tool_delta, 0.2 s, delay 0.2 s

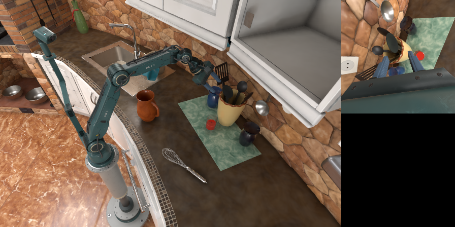R 222 589 747, 71 70 -6, -51 45 -73, 52. Camera 921, 0 73 69, 100 0 0

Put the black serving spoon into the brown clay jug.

R512477527485524476500
